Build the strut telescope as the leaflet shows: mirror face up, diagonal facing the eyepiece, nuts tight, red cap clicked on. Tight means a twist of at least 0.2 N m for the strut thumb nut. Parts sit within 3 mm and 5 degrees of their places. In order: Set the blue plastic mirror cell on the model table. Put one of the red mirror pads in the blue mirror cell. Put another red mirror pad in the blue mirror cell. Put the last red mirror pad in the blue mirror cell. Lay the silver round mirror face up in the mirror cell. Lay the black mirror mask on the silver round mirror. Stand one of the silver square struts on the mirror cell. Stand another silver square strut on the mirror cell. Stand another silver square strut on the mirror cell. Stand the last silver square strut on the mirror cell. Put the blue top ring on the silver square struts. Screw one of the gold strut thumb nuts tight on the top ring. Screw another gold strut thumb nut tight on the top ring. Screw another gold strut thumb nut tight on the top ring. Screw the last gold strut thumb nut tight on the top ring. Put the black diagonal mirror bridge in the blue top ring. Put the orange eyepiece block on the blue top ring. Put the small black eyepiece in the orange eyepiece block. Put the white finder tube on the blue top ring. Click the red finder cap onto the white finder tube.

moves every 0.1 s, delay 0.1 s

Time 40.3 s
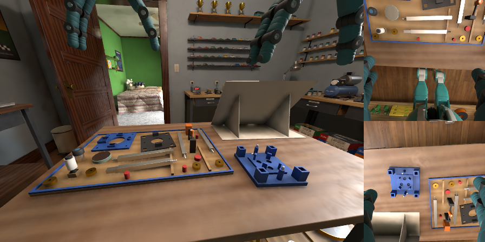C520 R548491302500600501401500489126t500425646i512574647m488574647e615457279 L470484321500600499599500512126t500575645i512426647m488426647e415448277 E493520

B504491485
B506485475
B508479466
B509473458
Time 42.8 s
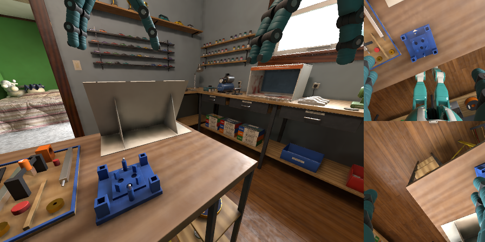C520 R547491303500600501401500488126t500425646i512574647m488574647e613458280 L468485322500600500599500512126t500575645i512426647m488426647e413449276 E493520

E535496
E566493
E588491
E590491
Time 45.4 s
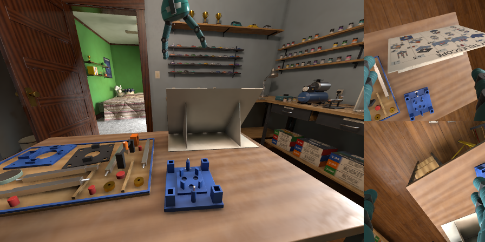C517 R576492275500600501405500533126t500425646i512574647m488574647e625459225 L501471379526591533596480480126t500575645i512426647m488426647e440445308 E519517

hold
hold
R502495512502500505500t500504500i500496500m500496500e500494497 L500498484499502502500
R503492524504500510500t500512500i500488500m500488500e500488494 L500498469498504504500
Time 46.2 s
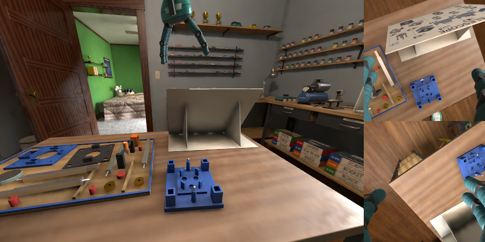C517 R577495286479597508408477533104t500439646i512560647m488560647e627458221 L501480364520594526595488471126t500575645i512426647m488426647e432448308 E519517

R504530515507501516500t500506500i500488500m500488500 L500549473495509507500
R503530515507500516500t500506500i500487500m500487500 L500547473495509506500
R503532515506500516500t500507500i500488500m500488500 L501549474495509506500
R503531516506501517500t500508500i500488500m500488500 L501549475495509506500
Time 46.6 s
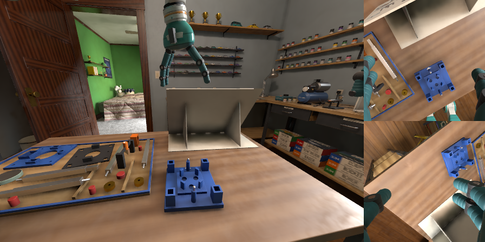C517 R578508293456588517417453530082t500446645i512545646m488545646e630467215 L501502352514597518591495459126t500575645i512426647m488426647e428456309 E519517

R503531517507501516500t500509500i500488500m500488500 L501548475494508506500
R503533519507501516500t500509500i500488500m500488500 L500549473494509506500
R503531521506501516500t500509500i500488500m500488500 L500548473495509505500
R503530522505501515500t500509500i500488500m500488500 L500547473495508505500
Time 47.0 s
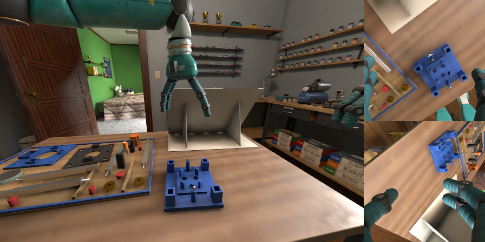C517 R578521301436573525432431525058t500456646i512531647m488531647e630479213 L501523340507599509585499447126t500575645i512426647m488426647e427465310 E519517

R503526520505501512500t500512500i500490500m500490500 L500545472495508505500
R502520516504501509500t500512500i500495500m500495500 L501541471495508504500
R501511509502500505500t500512500i500496500m500496500 L500532475496506503500
Rt500512500 L500522481497504502500
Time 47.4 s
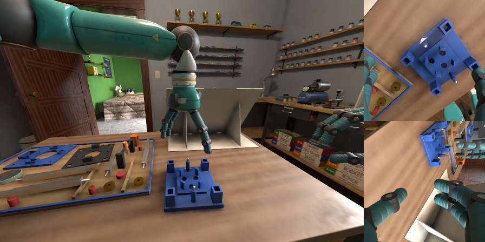C517 R579531309425559529445419521035t500469646i512521647m488521647e627492217 L502541328501600501578500437126t500575645i512426647m488426647e428474311 E519517

Rt500507498i500493498m500493498 L500512489
Rt500503500i500499500m500499500 L500504496
Rt500505499i500497499m500497499
Rt500514495i500491497m500491497
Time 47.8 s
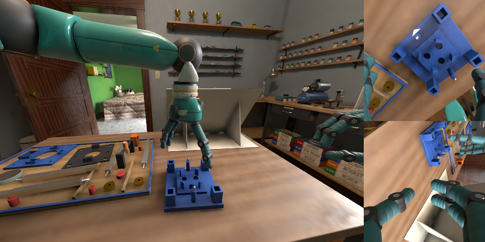C517 R579531310424559529445419521022t500478645i512517646m488517646e627493218 L502546324499600499576500436126t500575645i512426647m488426647e429477311 E519517

Rt500501500i500500501m500500501 L500502501
Ri500504501m500504501 L500511500
Rt500494503i500507502m500507502 L500520499
L500521500
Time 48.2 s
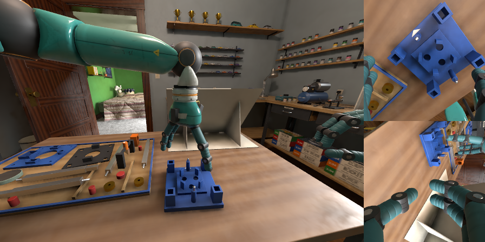C517 R579531309425559529445419521018t500481644i512516646m488516646e627493218 L502549323499600499576500436126t500575645i512426647m488426647e429478311 E519517

Rt500499501 L500518500
L500517500
L500516500
L500516500
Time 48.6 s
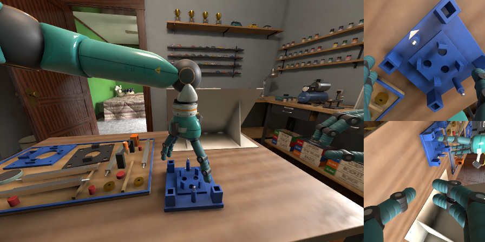C517 R579531309425559529445419521022t500480646i512519646m488519646e627493218 L502557323499600499576500436126t500575645i512426647m488426647e430483310 E519517

L500516500
L500510500
hold
hold
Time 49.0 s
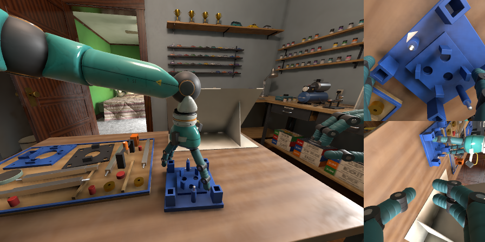C517 R579531309425559529445419521022t500480646i512519646m488519646e627493218 L502562323499600499576500436126t500575645i512426647m488426647e431486310 E519517

Lt500496500i500504500m500504500
Lt500495500i500505500m500505500
Lt500495500i500505500m500505500
Lt500496500i500504500m500504500
Lt500496500i500505500m500505500
Lm500499500
Lt500496502i500504501m500504501
Lt500481504i500514503m500516503
Lt500467504i500525504m500528504
Lt500462502i500530503m500531503
Lt500461501i500530503m500531503
Li500530502
hold
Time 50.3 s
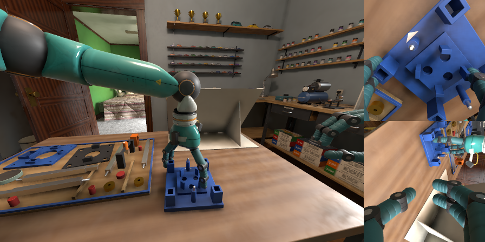C517 R579531309425559529445419521022t500480646i512519646m488519646e627493218 L502562323500600499577500436114t500566647i512436647m488434647e430486310 E519517

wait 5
L500493500
L500485500500499500500e500488502
L504479500500493500500
L509478499500484499500
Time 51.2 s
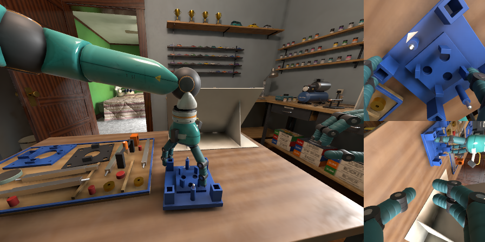C517 R577530307425559531445419522022t500480646i512519646m488519646e623493214 L500559322499600499577500436114t500565647i512436647m488434647e429484310 E519517

R500501499 L513479497500473499500
L516481497500465500500
L516486497500462500500
L515491496500462499500
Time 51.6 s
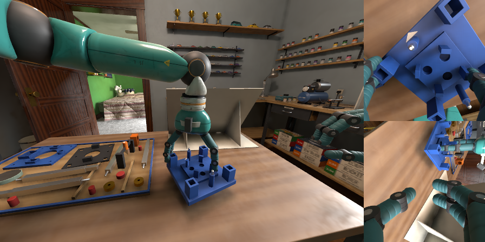C517 R579531310425559529445419521022t500480646i512519646m488519646e627493218 L507552323498600499597501475114t500565647i512436647m488434647e434481311 E519517

L514495497500461499500
L513498497500461499500
L512500498500462499500
L512499498501462499500
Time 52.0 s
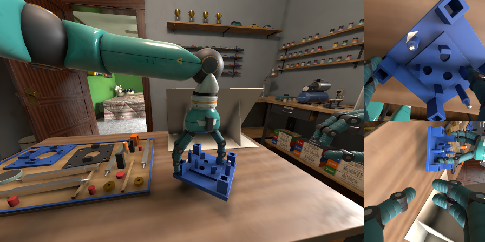C517 R579531309425559529445419521022t500480646i512519646m488519646e627493218 L513552321499600499594502533114t500565647i512436647m488434647e440482311 E519517

L512499497501462499500
L512499497501462499500
L511500498501461499500
L512499498501461499500
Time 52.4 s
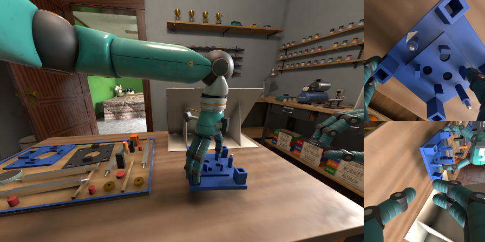C517 R579531309425559529445419521022t500480646i512519646m488519646e627493218 L518553321499600499561501579114t500565647i512436647m488434647e445485310 E519517

L512499497501462499500
L513499497501462499500
L513500497501461499500
L514501497501461500500
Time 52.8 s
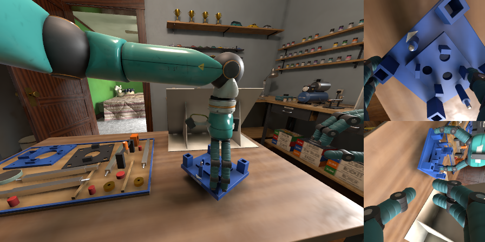C517 R579531309425559529445419521022t500480646i512519646m488519646e627493218 L524554320500600499507501600114t500565647i512436647m488434647e449487309 E519517

L514502497501462500500
L514501497501462500500
L514501497502461500500
L513501497502464500500
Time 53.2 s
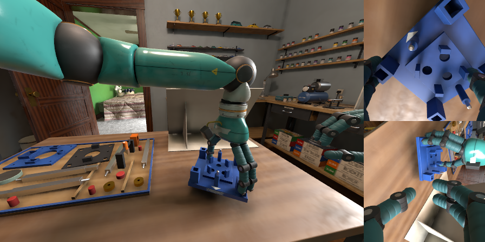C517 R579531309425559529445419521022t500480646i512519646m488519646e626493218 L530556319500600499450501587114t500565647i512436647m488434647e455490308 E519517

L508499497501478500500
hold
L500497500501499500500
hold
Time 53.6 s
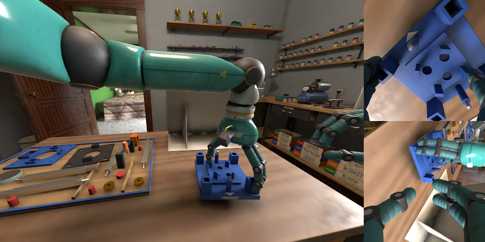C517 R579531309425559529445419521022t500480646i512519646m488519646e626493218 L533556318500600499429500570114t500565647i512436647m488434647e459491307 E519517

L500497500500500501500
Lt500463500m500532502
hold
L500497499501500501500
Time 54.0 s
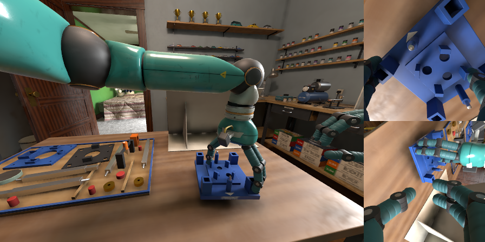C517 R579531309425559529445419521022t500480646i512519646m488519646e627493218 L533557318500600499428501570113t500565646i512436647m488434647e459491307 E519517

L499502499
L499506499502500501500
L499507499
L500505499
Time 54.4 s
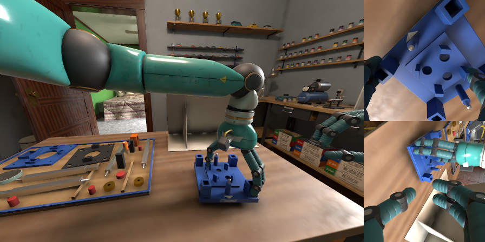C517 R579531309425559529445419521022t500480646i512519646m488519646e627493218 L532560318499600500428499570113t500565646i512436647m488434647e459492306 E519517

L500503500
L500502500
L500500500
hold
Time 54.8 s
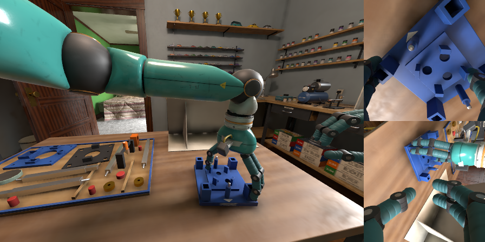C517 R579531309425559529445419521022t500480646i512519646m488519646e627493218 L532562318500600500428500570113t500565646i512436647m488435647e460494306 E519517

hold
L500502500500500501500t500481503i500515503m500516503
Lt500500501i500500501m500500501
Lt500501500i500498500m500499500
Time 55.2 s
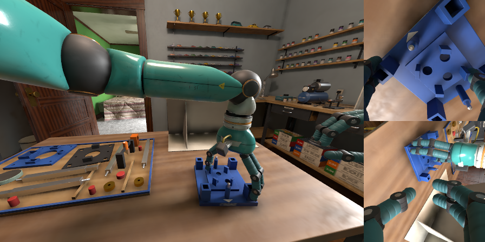C517 R579531309425559529445419521022t500480646i512519646m488519646e627493218 L532562318500600499429501570115t500566646i512435647m488434647e459494306 E519517

Lt500502500i500498500m500498500
Lt500502500i500497500m500497500
Lt500506500i500494500m500494500
Lt500506500i500494500
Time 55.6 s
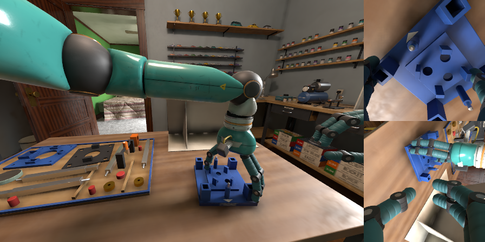C517 R579531309425559529445419521022t500480646i512519646m488519646e626493218 L532562318499600499428500570123t500570646i512431647m488430647e460494306 E519517

Lt500503500i500497500m500498500
hold
Li500501500
L500496500
L500488500
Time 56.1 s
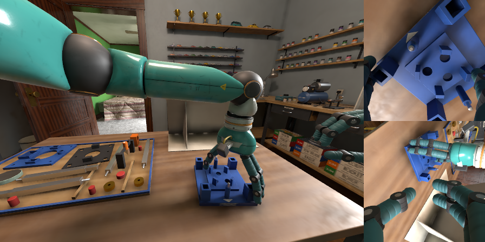C517 R579531309425559529445419521022t500480646i512519646m488519646e627493218 L532562318499600500428500570126t500574646i512427647m488427647e460494306 E519517

L500483500
L499482500
L494481499500501500500t500492500i500507500m500508500
L486481499500502500500t500488500i500511500m500512500
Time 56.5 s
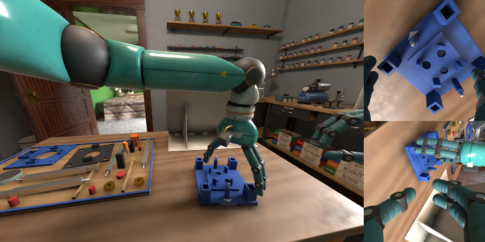C517 R579531309425559529445419521022t500480646i512519646m488519646e627493218 L532555318499600500429500570126t500574646i512428647m488427647e459491307 E519517

L473483499500504500500t500489499i500511499m500511499
L459487499500507500500t500492499i500510499m500510499
L450492498499509500500t500494500i500510500m500511500
L447496498499510500500t500494500i500512500m500512500
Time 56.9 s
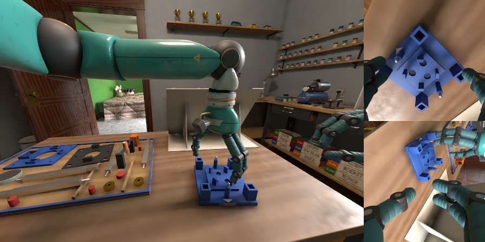C517 R579531309424559529445419521022t500480646i512519646m488519646e626493218 L518549317500600500434499576101t500561645i512442647m488442646e447488310 E519517

L445498498499511500500t500494500i500512500m500513500
L445499498499511501500t500493500i500511500m500512500
L446499498499511501500t500492500i500512500m500512500
L446499497500511500500t500492500i500512500m500512500
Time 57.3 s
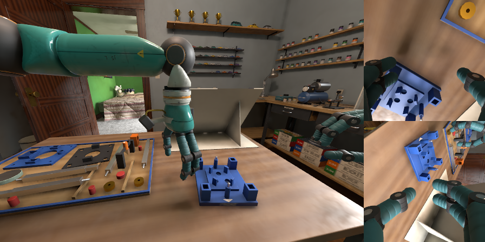C517 R579531309424559529445419521022t500480646i512519646m488519646e627493218 L494548316500600500448500585080t500553646i512456647m488457646e423486309 E519517

L445498497500511500500t500491500i500512500m500512500e449485484
L445498498499511501500t500491500i500512500m500512500e451482480
L446499498499511501500t500491500i500512500m500512500e454482476
L446498498500511500500t500489500i500512500m500512500
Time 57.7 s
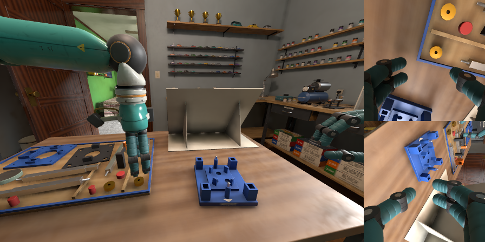C517 R577530307425559531445419522022t500480646i512519646m488519646e623493214 L469547314500600499464500593055t500542646i512470647m488471647e399479302 E519517

L448502497499510500500t500488500i500505500m500505500
L451505498499510500500t500488500i500506500m500505500
L457509499500508500500t500488500
L468511499500506501500t500497499i500504499m500503499
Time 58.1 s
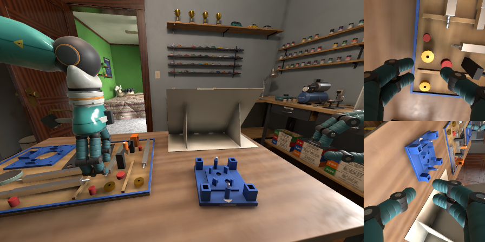C517 R579531309425559529445419521022t500480646i512519646m488519646e626493218 L449549313500600499477501597033t500529646i512479647m488479647e383472288 E519517

L480510499500504501500t500487496i500512497m500511497
L491505500t500497500i500501500m500501500
Lt500489497i500507498m500506498
Lt500501502i500495502m500495502
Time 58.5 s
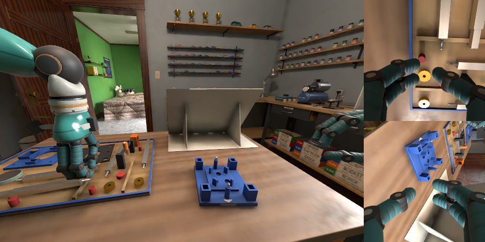C517 R579531309425559529445419521022t500480646i512519646m488519646e626493218 L441552313500600499482501598018t500520644i512485646m488485645e378470283 E519517

Li500496501m500496501
L501505500
L501515500
L501520499
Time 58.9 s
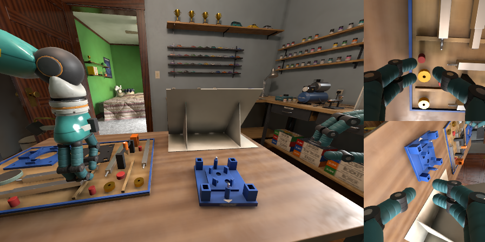C517 R579531309425559529445419521022t500480646i512519646m488519646e626493218 L441554313499600499482501598021t500520646i512482647m488482646e378470283 E519517

L500519500
L500518500
L500517500
L500513500
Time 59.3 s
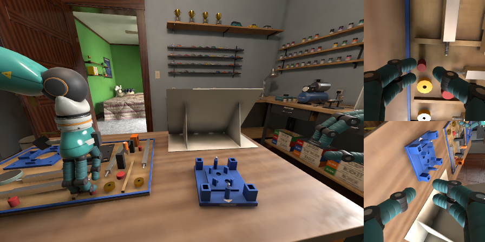C517 R579531309425559529445419521022t500480646i512519646m488519646e626493218 L442562313500600499482501598022t500520646i512481647m488481646e379475284 E519517

hold
hold
hold
L500500500t500495500i500505500m500505500
hold
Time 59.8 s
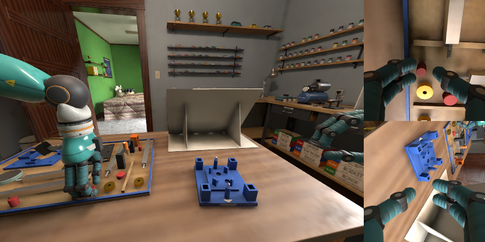C517 R579531309425559529445419521022t500480646i512519646m488519646e626493218 L442564312499600499482501598022t500520646i512481647m488481646e379477285 E519517

Lt500494500i500505500
Lt500494500i500505500m500505500
Lt500495500i500505500m500505500
Lt500495500i500505500m500505500
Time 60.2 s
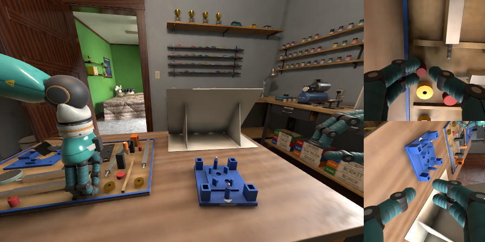C517 R579531309425559529445419521022t500480646i512519646m488519646e626493218 L442564312499600499482501598010t500514646i512487647m488486646e379477284 E519517

Lt500499500i500506500m500505500
Lt500497498i500502499m500501499
Lt500494497i500504498m500503498
Lt500493497
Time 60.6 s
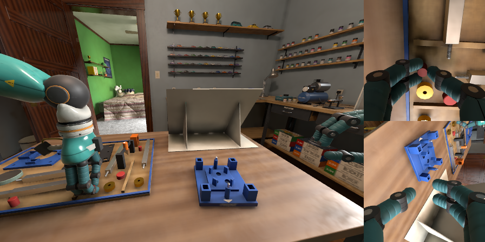C517 R579531309425559529445419521022t500480646i512519646m488519646e626493218 L442564312499600499482501598005t500512646i512490647m488490647e379477284 E519517

Lt500493498i500504498m500504499
Lt500494498i500505498
hold
hold
